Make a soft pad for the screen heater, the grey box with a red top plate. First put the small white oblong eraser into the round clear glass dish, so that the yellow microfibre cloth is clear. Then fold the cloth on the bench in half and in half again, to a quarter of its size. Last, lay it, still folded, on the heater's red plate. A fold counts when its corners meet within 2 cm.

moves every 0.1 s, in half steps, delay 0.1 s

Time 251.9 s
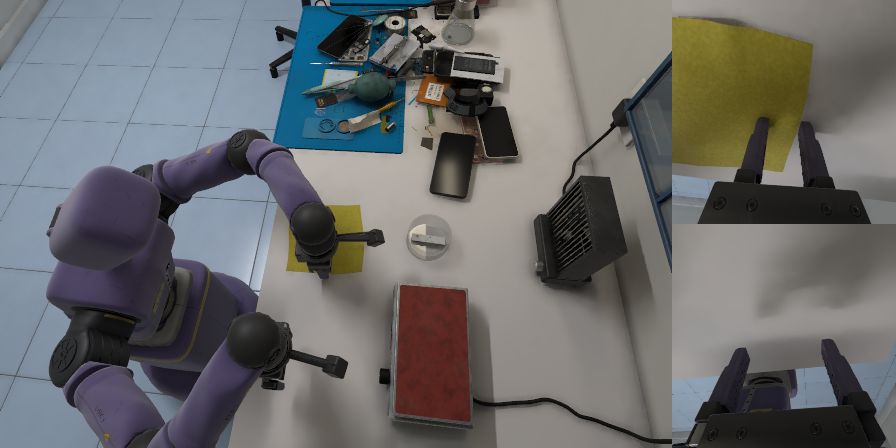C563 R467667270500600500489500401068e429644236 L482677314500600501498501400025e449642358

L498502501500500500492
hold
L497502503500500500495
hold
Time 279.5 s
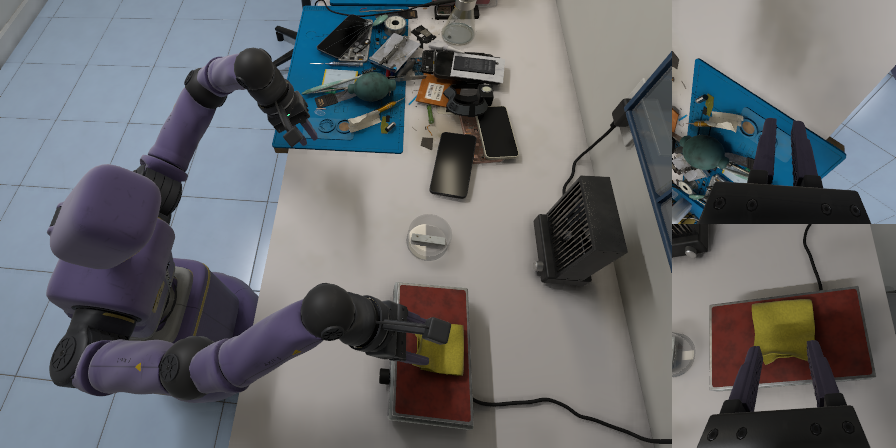C563 R522650273569572492489500401042e439639264 L476657374537593496409536479014e420646402

hold
hold
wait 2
R490502497
hold
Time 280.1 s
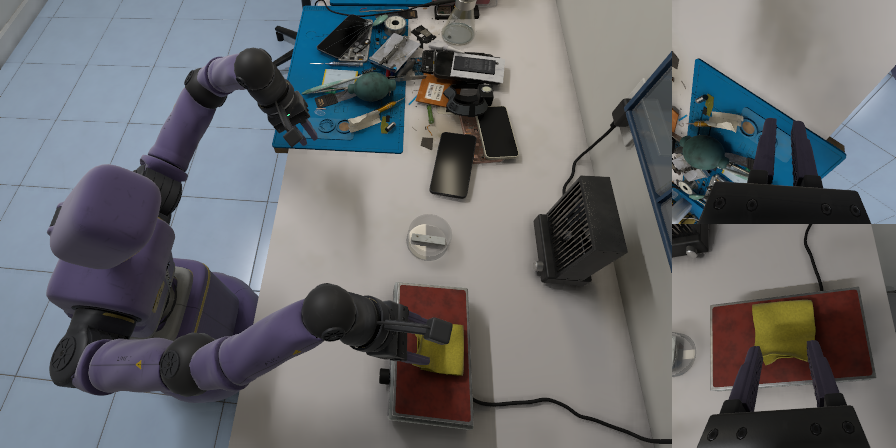C563 R522650273569572492489500401042e439639265 L476657374537593496409535479014e420646402

hold
R492500500
hold
R494502498501500498500
R502512499500502494500
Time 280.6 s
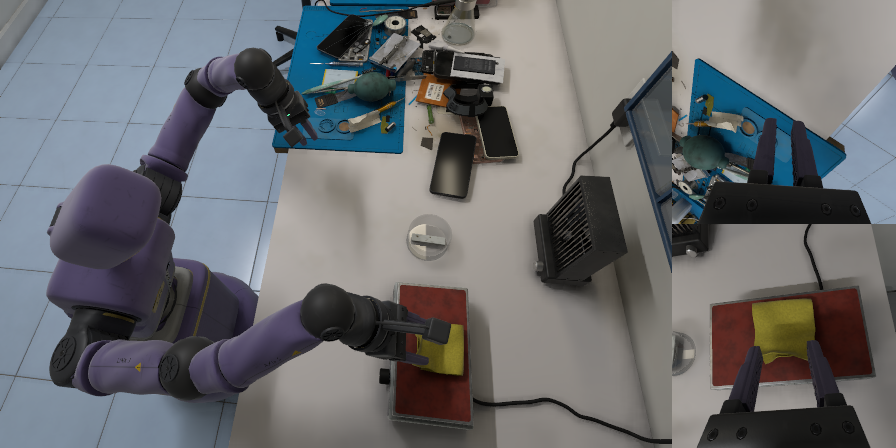C563 R522650273569572492489500401042e439639264 L476657374537593496409535479014e420646402

R510522501498502491500
R508526500e502514499
R502526501
R494526498
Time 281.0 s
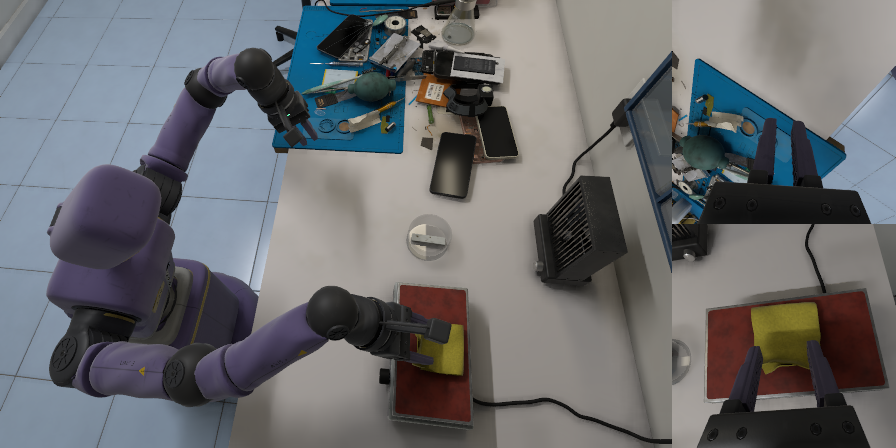C563 R524654274572569491488500401042e439641262 L476657374537593496409535479014e420646402

R492524498
R492514498
hold
hold
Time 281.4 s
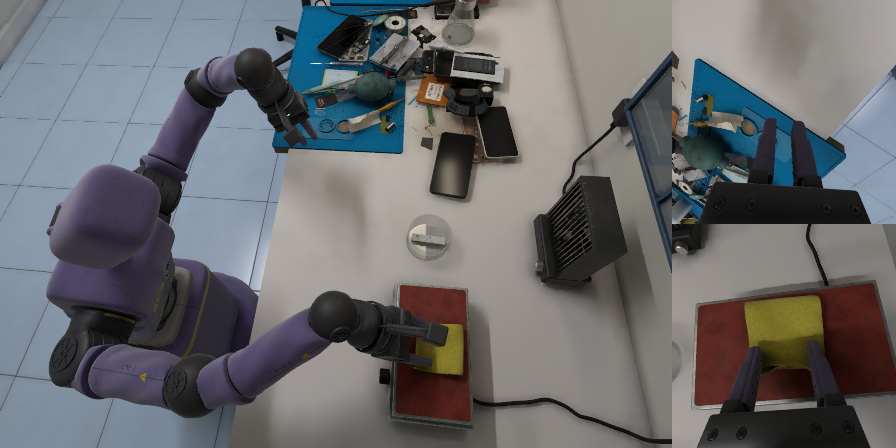C563 R524658274572569491488500401042e440643259 L476657374537593496409536479014e420645402

R496504499
hold
hold
R496492499
R494478498501500502518
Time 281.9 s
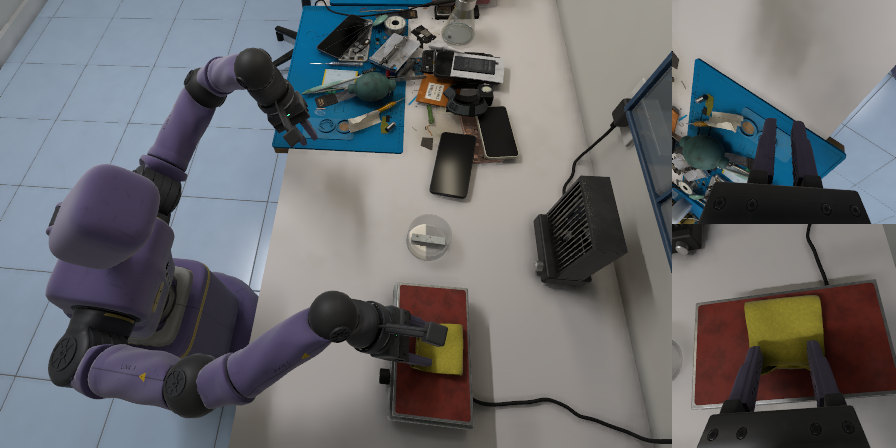C563 R524658274572569491488500401042e440643260 L476657374537593496409535479014e420646402

R482464499501498504500
R466458500500498508500
R451460502500500513500
R444466504502500513500
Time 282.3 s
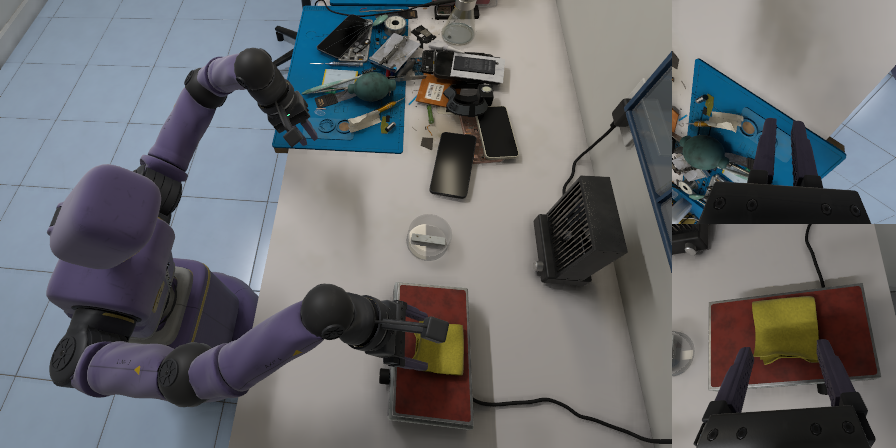C563 R520650274568573492489500401059e439639262 L476657374537593496409536479014e420646402

R453476503503500511500
R468486501502500509500
R483494501
hold
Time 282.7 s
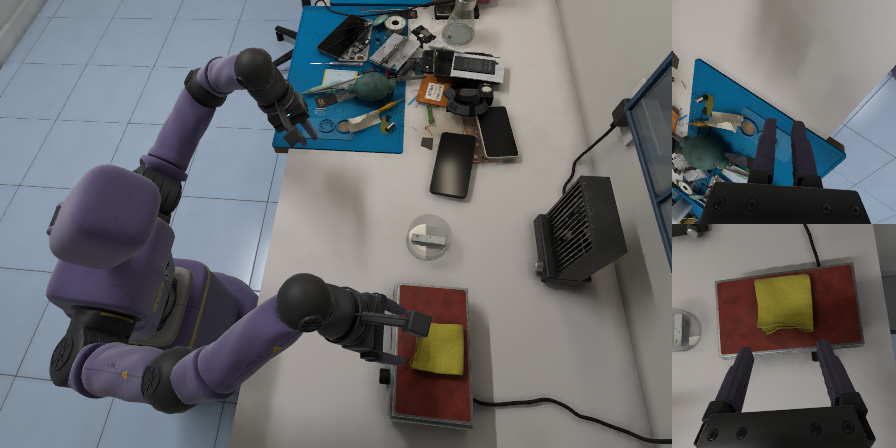C563 R513646275563578493489500401059e436635260 L476657374537593496409535479014e420646402

R494500498
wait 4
R497500497
hold
hold
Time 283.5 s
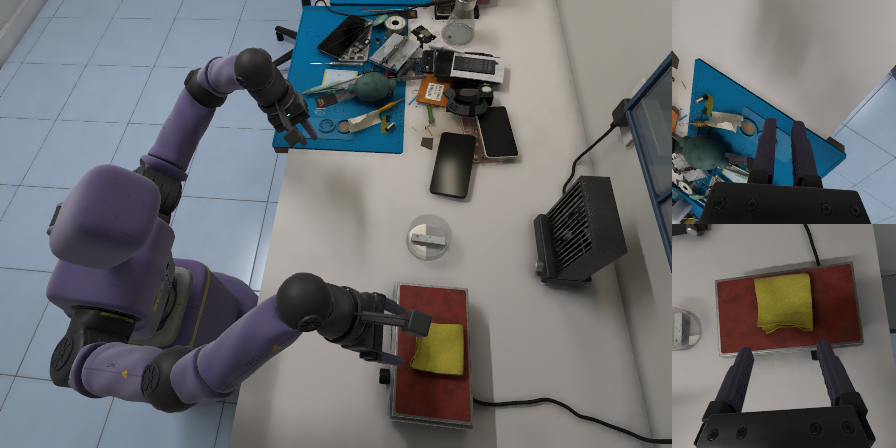C563 R513646275562578493489500401059e436635260 L476657374537593496409535479014e420646402

hold
R497506510
R502514521501500496500
R505520531500500494500
R506522535498500493500
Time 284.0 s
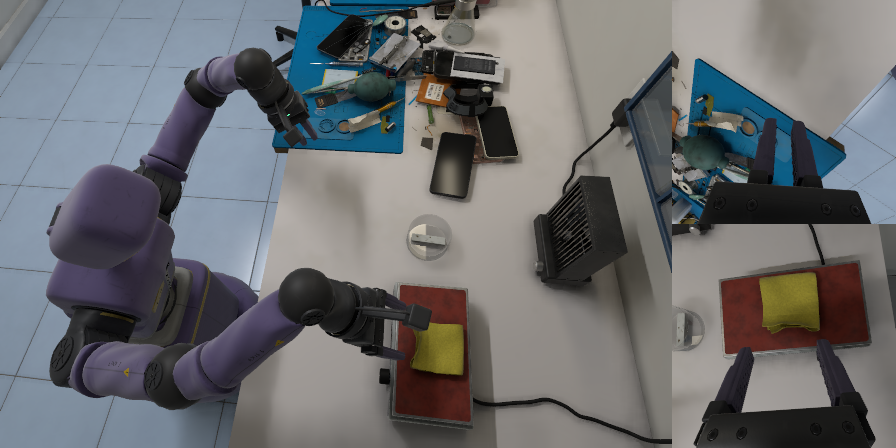C563 R514647277563577493489500401059e437636261 L476657375537593496409536479014e420646402

R507524540498500491500
R507524540500500492500
R505518531502500494500
R502514521501500496500
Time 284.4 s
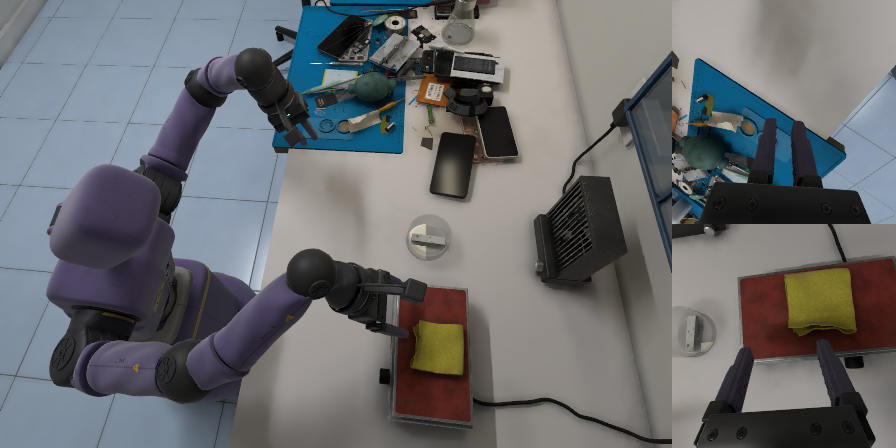C563 R516652286568573492489500401059e439639264 L476657375537593496409535479014e420646402

hold
R496500501
R494500498500500500500
hold
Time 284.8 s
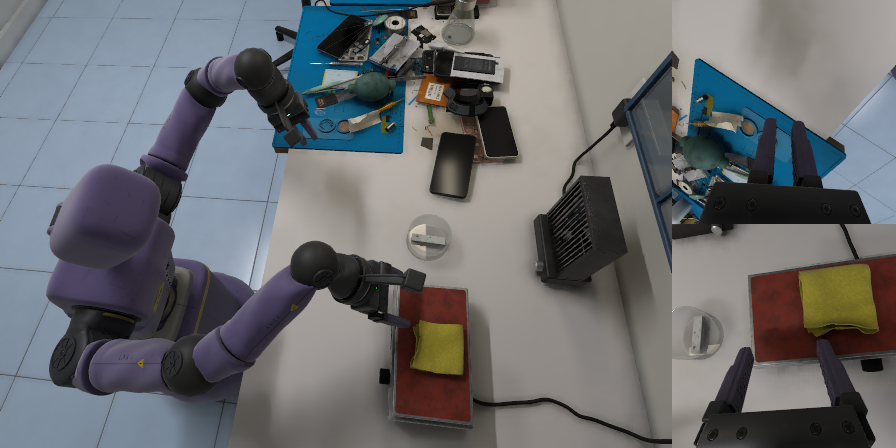C563 R517654289569572492489500401059e439640265 L476657374537593496409536479014e420645402

hold
R494502484498500493492e497502480
R491504468498500485500e493504448
R488506457498500479500e489510432
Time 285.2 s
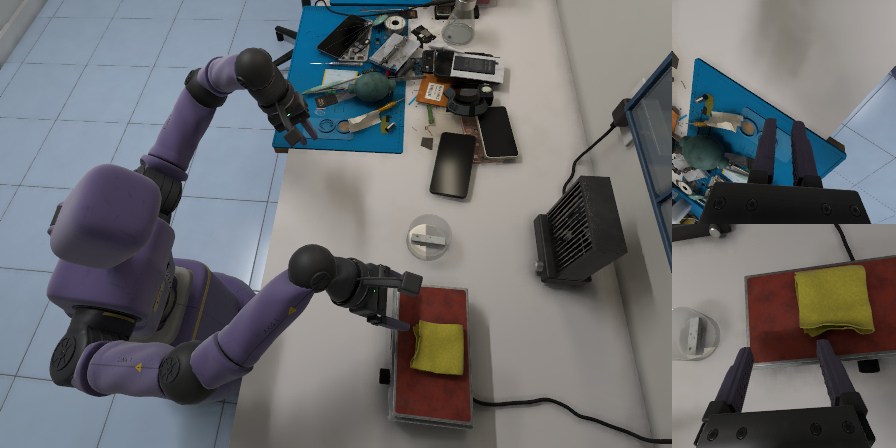C563 R517655287572569491488500401057e439640263 L476657375537593496409535479014e420646402

R487510452497500476494
R488510455498500479500
R493510460497500480500
R501508469498500485500
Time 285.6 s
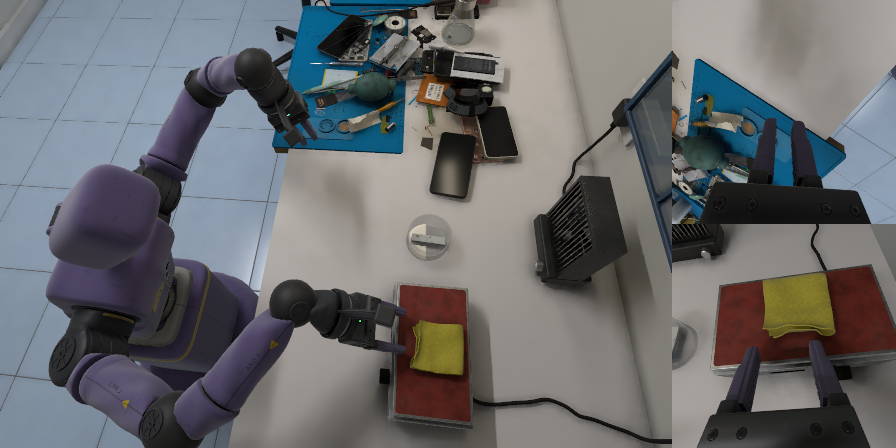C563 R515657277582556490488500401046e435642247 L476657374537593496409535479014e420645402

R506506479499500489500
R508504488
R508502494
R509500498
